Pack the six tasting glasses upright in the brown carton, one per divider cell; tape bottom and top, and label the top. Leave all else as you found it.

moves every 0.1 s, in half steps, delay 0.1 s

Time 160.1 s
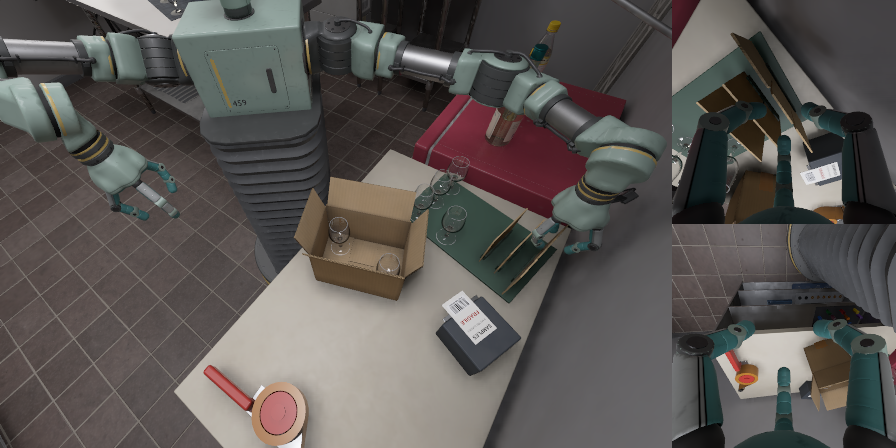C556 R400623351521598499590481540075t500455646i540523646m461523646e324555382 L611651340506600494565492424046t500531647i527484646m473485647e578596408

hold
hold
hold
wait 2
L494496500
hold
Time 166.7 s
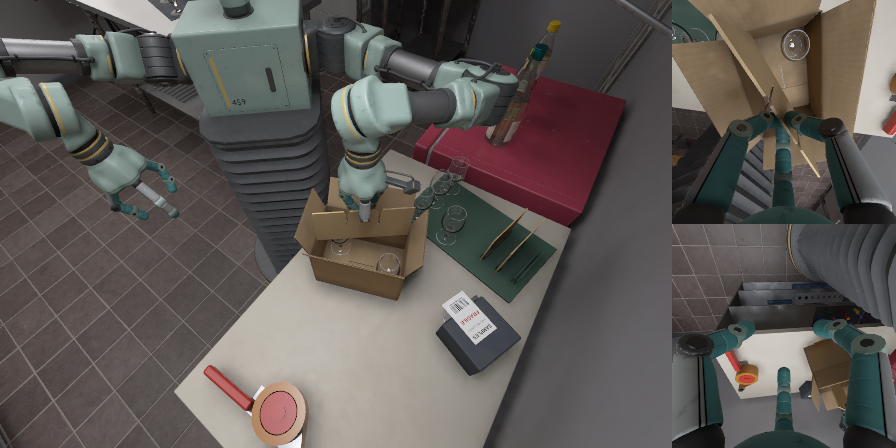C556 R399623351521598499590481540075t500455646i540523646m461523646e324555382 L505627346500600497507497400000t500509646i505496646m494495646e562588383

hold
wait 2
L503498503
L503498503
hold
hold
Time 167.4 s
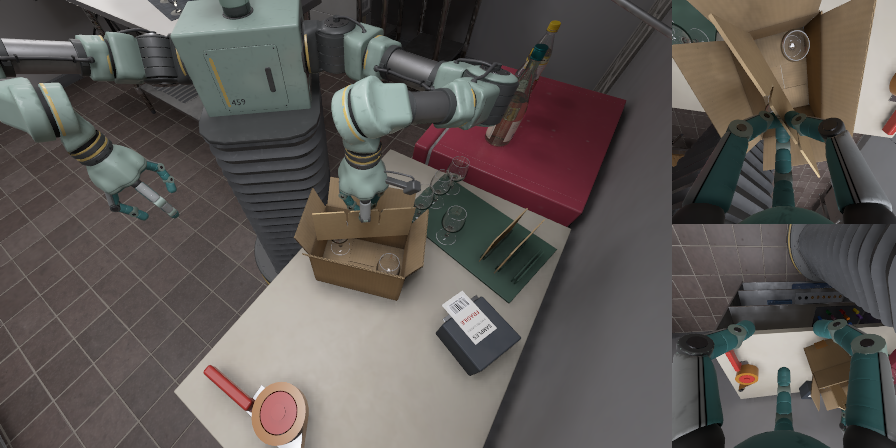C556 R399623351521598499590481540075t500455646i540523646m461523646e324555382 L506627346500600497507497400000t500509646i505496646m494495646e562588383

L497512500501498499500
L494526500500496497500
L494542500
L496550502500500497500
L497558503501506499500
L500564503500516500500
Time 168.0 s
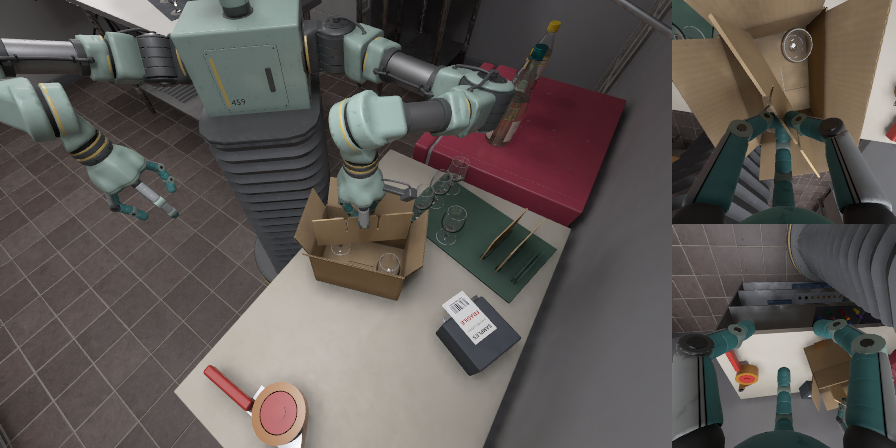C556 R399623351521598499590481540075t500455646i540523646m461523646e324555382 L505633345502600498509497400000t500509646i505496646m494495646e562592383

L502568504500522500500
L502572504500528500500
L502570504500530500500
L500568503499530501500
L500562503497526500500
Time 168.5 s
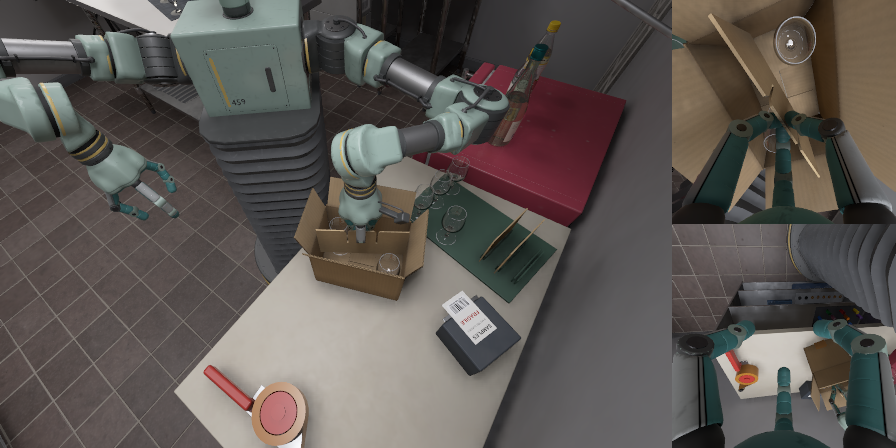C556 R399623351521598499590481540075t500455646i540523646m461523646e324555382 L505648345502600498493498400000t500509646i505496646m494495646e563600384

L500556503497522500500
L500546503500516500500
L500536503500514500500
L500526503500510500500
L500516503500508500500
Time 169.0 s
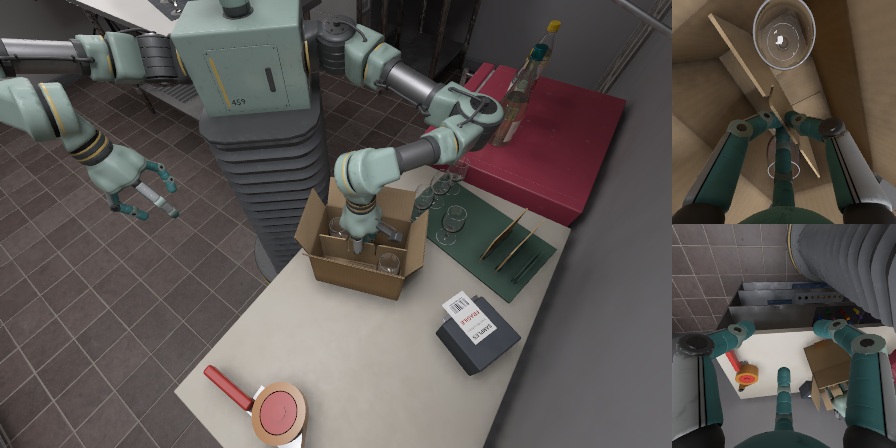C556 R399623351521598499590481540075t500455646i540523646m461523646e324555382 L505660346501600497478497402000t500509646i505496646m494495646e563606386

L500508503
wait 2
Lt500487493i486509490m514509490
Lt500495498i495503497m505503497
Lt500501500i501500500m499500500
L500492503t500502500i502499500m498499500
L500468503t500503500i503499500m497499500
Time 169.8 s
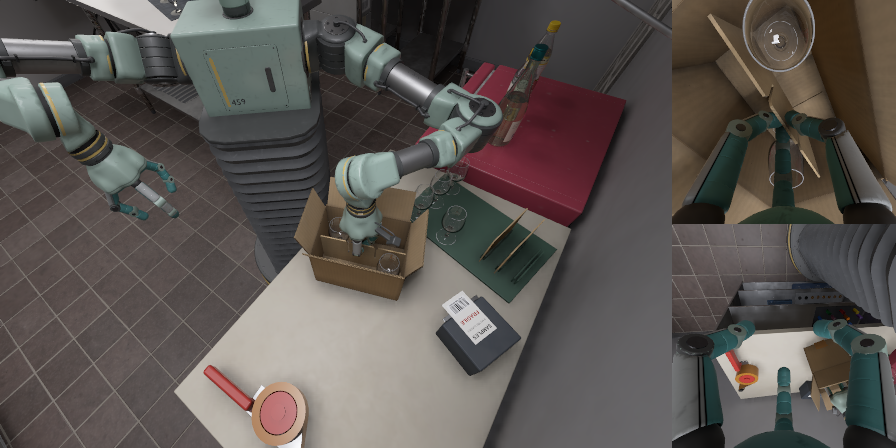C556 R399623351521598499590481540075t500455646i540523646m461523646e324555382 L505662346501600497475497403002t500510647i506495646m494494646e563607386

L501438501t500504500i503498500m497498500
L500406500t500512499i511495500m489495500
L500386500t500509499
L501372501t500506500
L513370504500494500500
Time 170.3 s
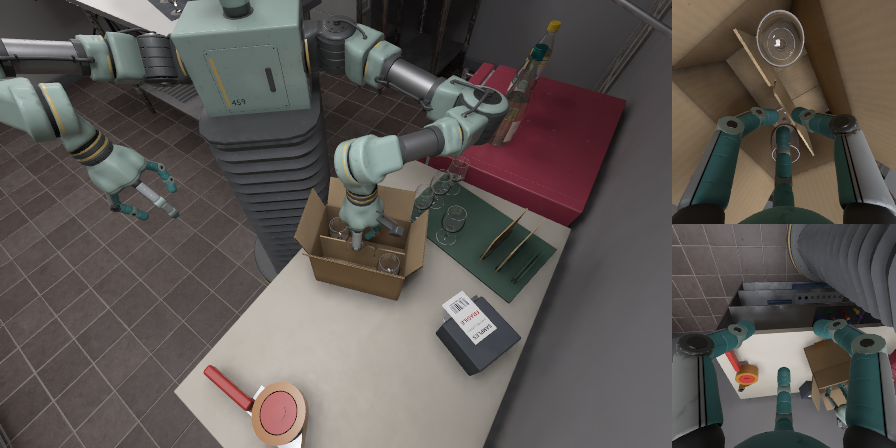C556 R399623351521598499590481540075t500455646i540523646m461523646e324555382 L505649345501600497475497403021t500521646i515491646m485490646e564599385

L553390504500480500500
L597420507501462501500
L636454507501448501500
L656478509501440501500
L665494509501436501500
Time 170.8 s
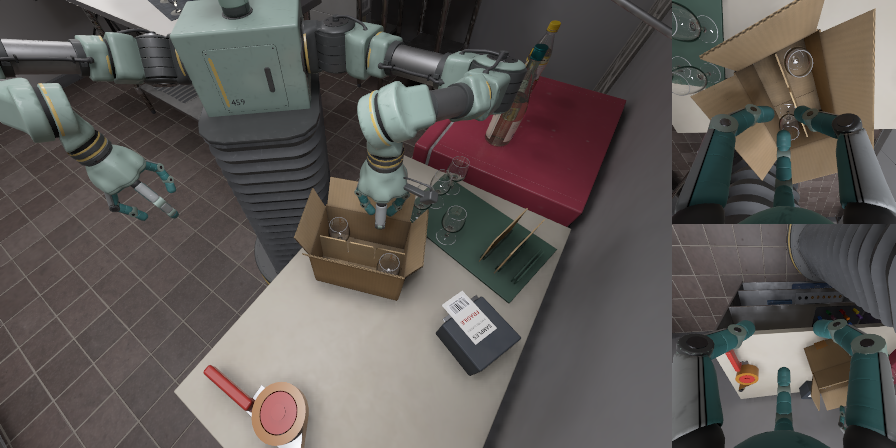C556 R399623351521598499590481540075t500455646i540523646m461523646e324555382 L518629346501600497492497400027t500522647i519489646m481489646e569587392

L668504509501438501500
L666512507501444501500
L665522509500452500500
L662532509501458499500
L662538509501464499500
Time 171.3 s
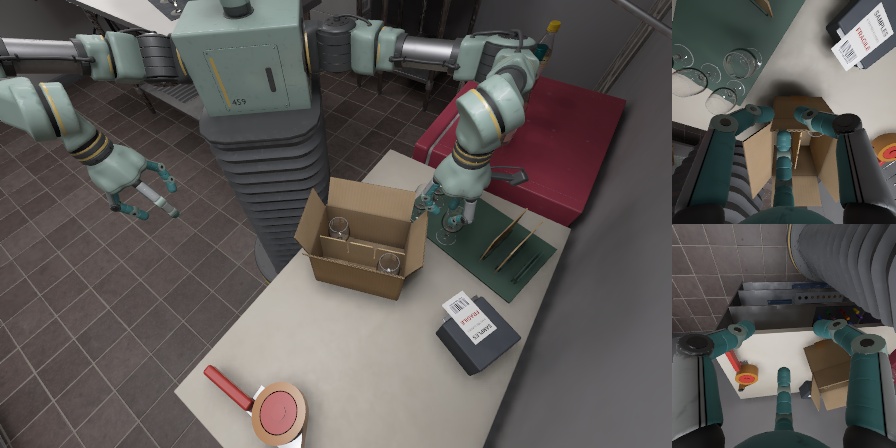C556 R399623351521598499590481540075t500455646i540523646m461523646e324555382 L553630346500600499534499406027t500522647i519489646m481489646e579588411

L659542509501466499500
L659544509500468500500
L659544509500468500500
L651548510500470497500
L617560508500476497500
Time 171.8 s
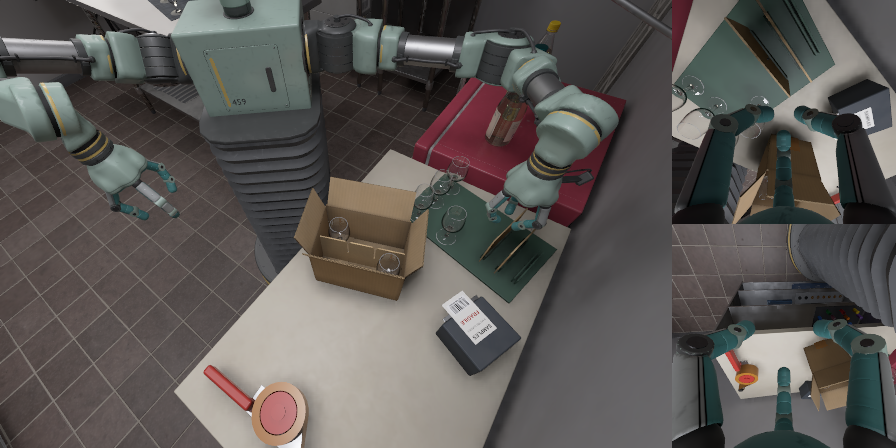C556 R399623351521598499590481540075t500455646i540523646m461523646e324555382 L587640348499600500556501417027t500522647i519489646m481489646e582591418

L575570506500484497500
L536554502
L513530501
hold
hold
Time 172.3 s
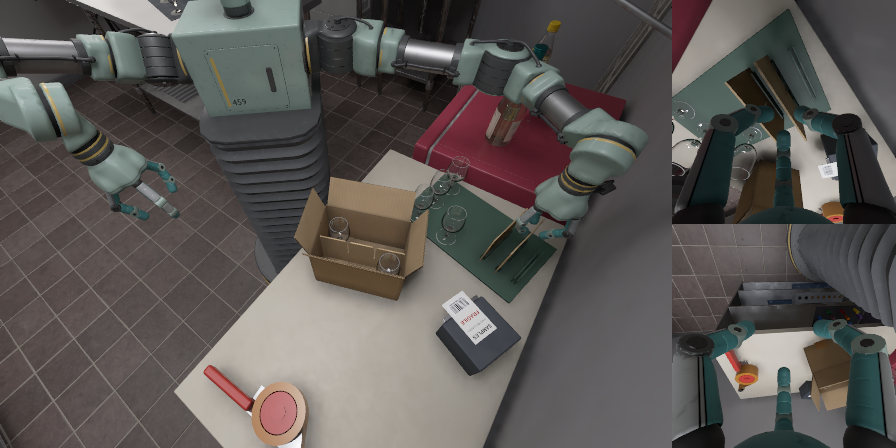C556 R399623351521598499590481540075t500455646i540523646m461523646e324555382 L604651348500600500565501424027t500522647i519489646m481489646e581594415

hold
hold
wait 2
L493494502
hold
hold
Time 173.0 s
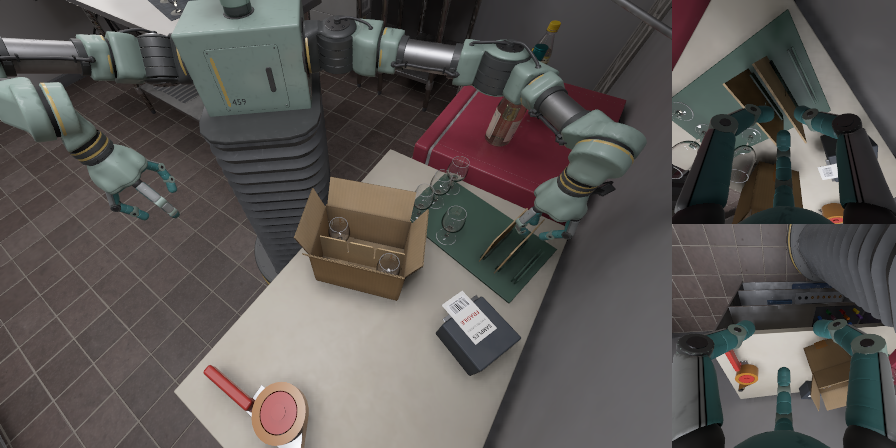C556 R399623351521598499590481540075t500455646i540523646m461523646e324555382 L603652348500600500565500424027t500522647i519489646m481489646e581595416

hold
hold
L496510504
L493524507
L493532507
L495530506
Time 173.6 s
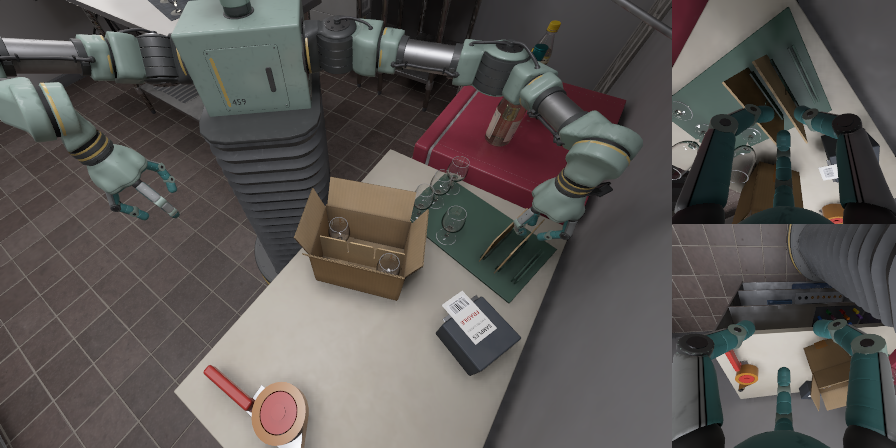C556 R399623351521598499590481540075t500455646i540523646m461523646e324555382 L603653348500600500565500424027t500522647i519489646m481489646e581595416

L497526503
L497526503
L496522502
L496518502
L499510501
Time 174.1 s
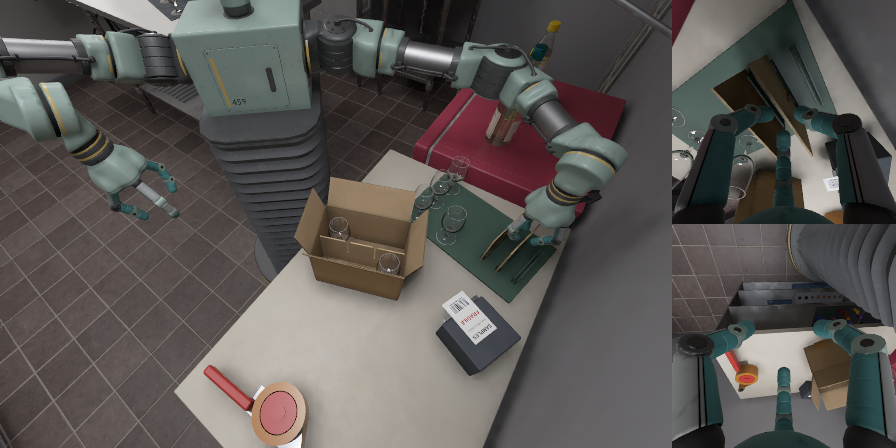C556 R399623351521598499590481540075t500455646i540523646m461523646e324555382 L602660349500600500565500424027t500522647i519489646m481489646e581598417

hold
hold
hold
Lt500496500i497502500m502502500
L497496500t500495500i496502500m503502500
L499496499t500495500
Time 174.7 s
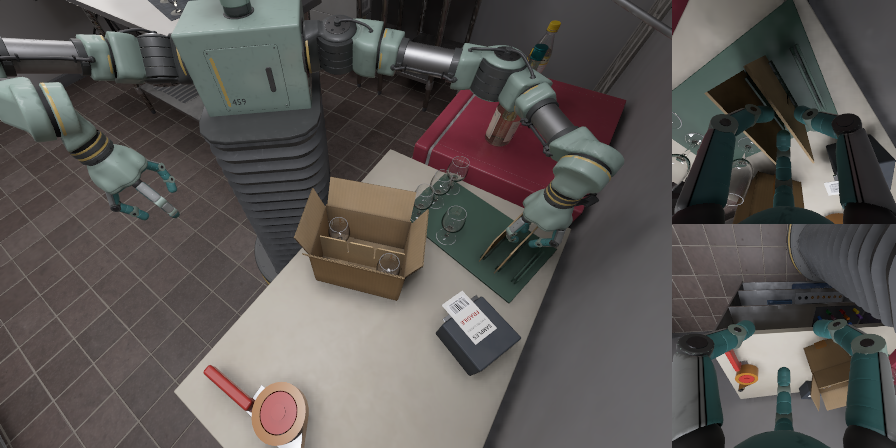C556 R399623351521598499590481540075t500455646i540523646m461523646e324555382 L603662349500600500565500424027t500521647i518489646m482489646e581598416

Lt500495500i496502500m503502500
L500496500t500495500i496502500m503502500
Lt500495500i496503500m503502500
Lt500495500i496503500m503502500
L497490503t500495500i496503500m503502500
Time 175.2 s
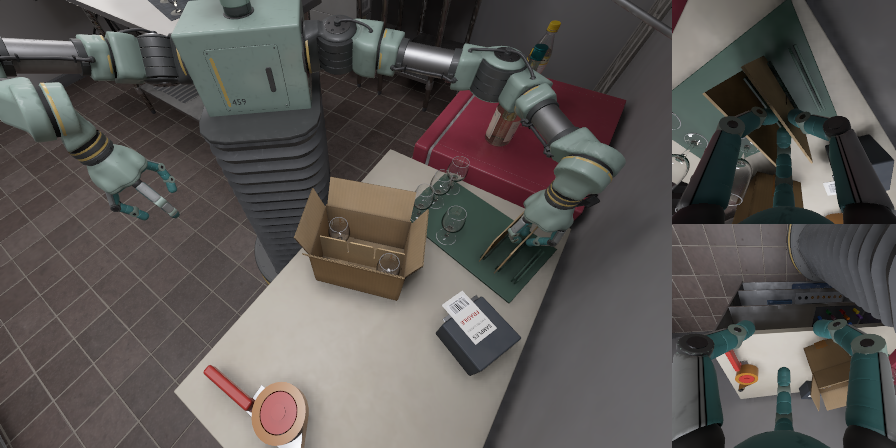C556 R399623351521598499590481540075t500455646i540523646m461523646e324555382 L603662348500600500565500424013t500513647i512492646m486492646e581598416

L496468502t500495500i496502500m504502500
L496440499t500500499i500500499
L488410489i501500499m504503500
L479388478m504503500
L472376469t500499500i500501500m500501500
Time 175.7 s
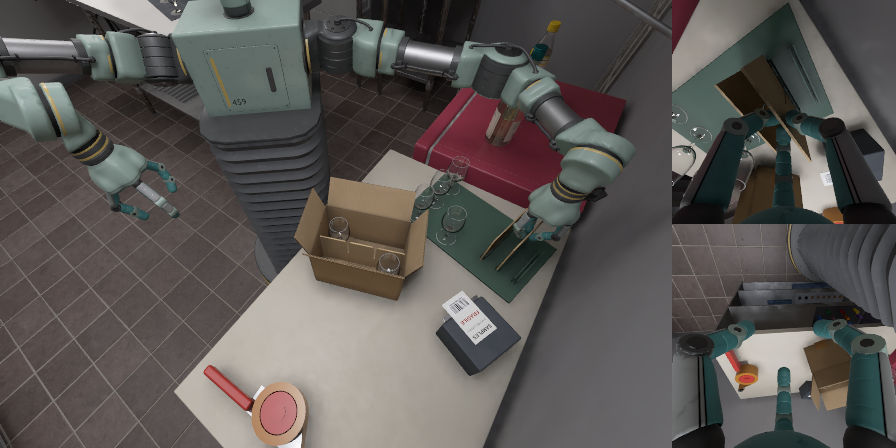C556 R399623351521598499590481540075t500455646i540523646m461523646e324555382 L602654348500600500565500424007t500511647i510493646m490494647e581596415

L466374463500498500500t500492497i492505496m506504496
L449382470500496500500t500486493i485509491m513508490
L427392480499494499500t500483490i481512487m518511486
L402406492499492499500i485511490m516511489
L384418500499488499500i486511490m515511489
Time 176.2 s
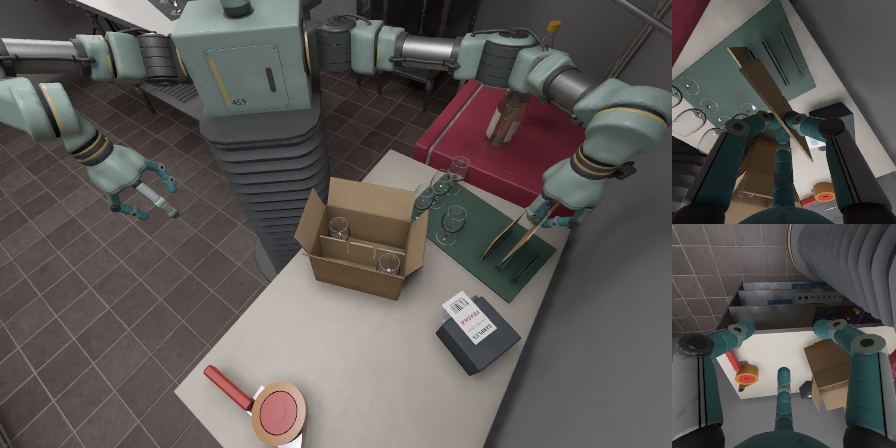C556 R399623351521598499590481540075t500455646i540523646m461523646e324555382 L594630341500600500567500425000t500509646i506495644m494495645e579586409

L373426503500486500500i487511490
L370430504500486500500m514511489e486458482
L369432505500486500500
L367436507500486500500e479452473
L364446507500488500500e477462469
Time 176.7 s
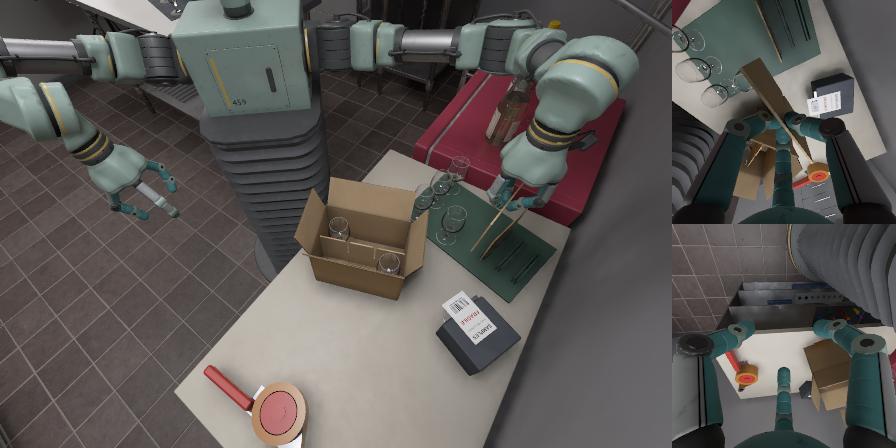C556 R399623351521598499590481540075t500455646i540523646m461523646e324555382 L569615341501600499573498432000t500509646i506495644m494495645e577578408

L360460508500488500500e474474457
L357476508500488500500i488512490m513512489
L354488506500488500500
L354494506500490500500
L357500506500490500500e454494431
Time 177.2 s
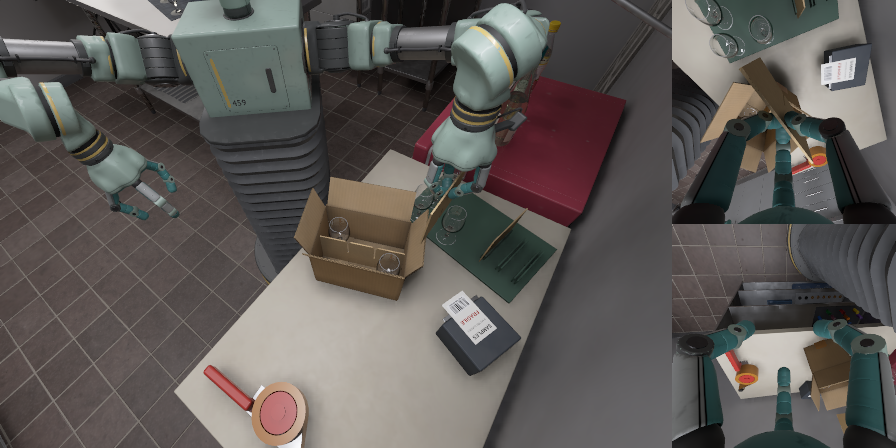C556 R399623351521598499590481540075t500455646i540523646m461523646e324555382 L540607342502600499579497439000t500509646i506495644m494495645e572573400

L367514507499490501500
L386530507499492501500i488513491m513513490
L422556505
L461578505
L489592503501498501500
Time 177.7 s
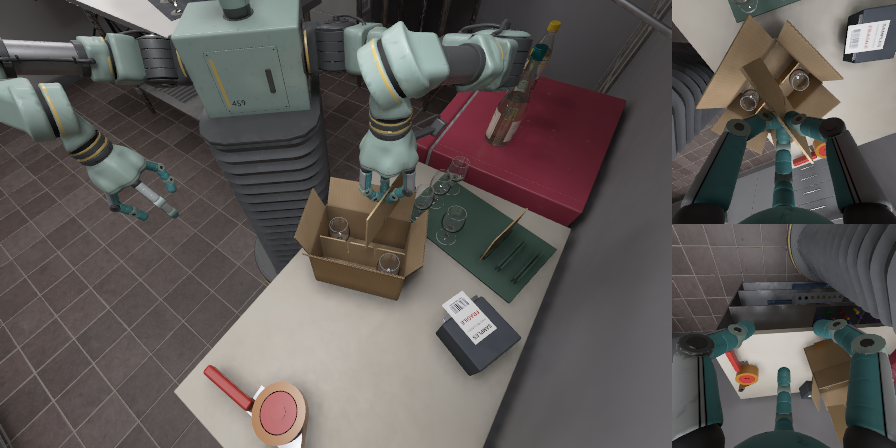C556 R399623351521598499590481540075t500455646i540523646m461523646e324555382 L514611343503600498583497444000t500509646i506496645m494496645e564575387

L500592503
L500564503
L500534503i489513490m512513490
hold
hold
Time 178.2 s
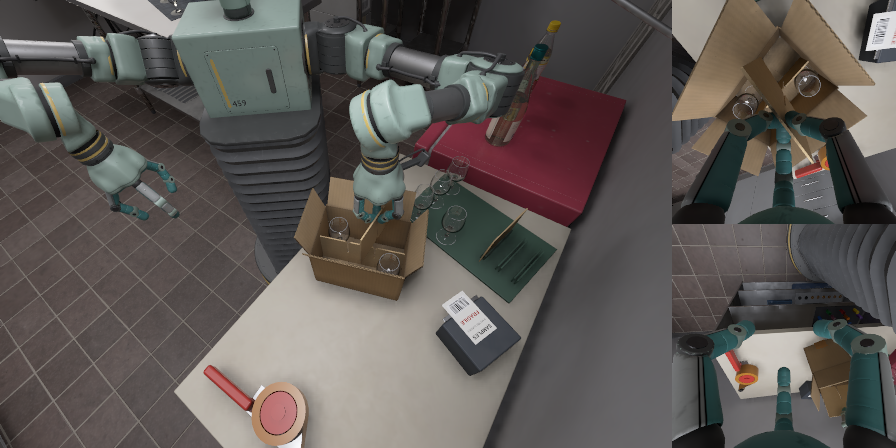C556 R399623351521598499590481540075t500455646i540523646m461523646e324555382 L513627343502600499583498444000t500509646i506496645m494496645e565586386

hold
hold
Lt500483490i490513491m511513490
hold
L503498503
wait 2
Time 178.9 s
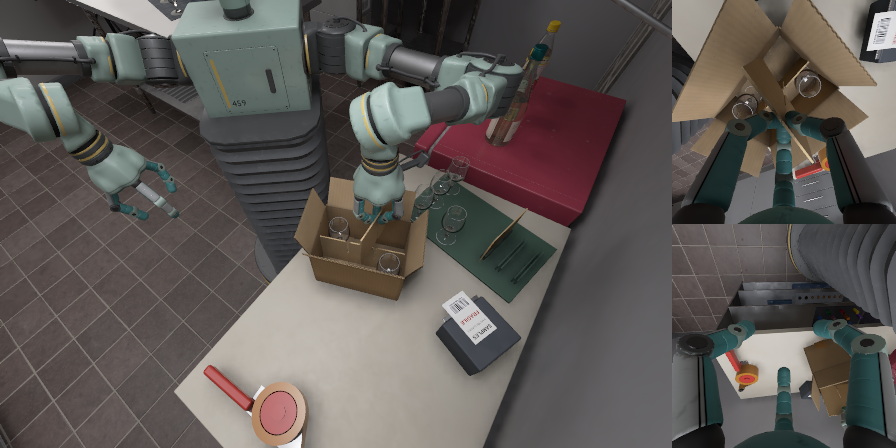C556 R399623351521598499590481540075t500455646i540523646m461523646e324555382 L513628343502600499583498444000t500510646i506496645m494496645e565586386

hold
L500512503497498500500
L500526503496496502500i491513491
L500534503496482502500
L500530500497468500500
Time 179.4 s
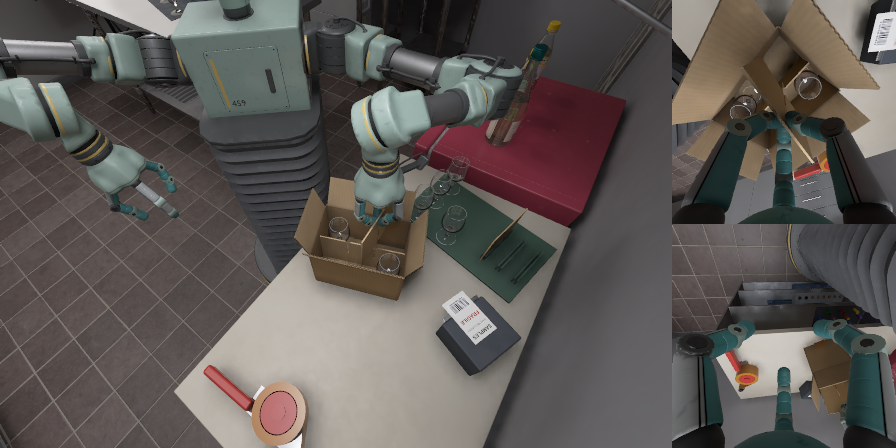C556 R399623351521598499590481540075t500455646i540523646m461523646e324555382 L513631343502600498584497446000t500510646i506496645m494496645e565588387

L500526500500458500500
L499522499500456500500i492513492m510513491
L497522500500466500500
L497524500500478500500
L499532501
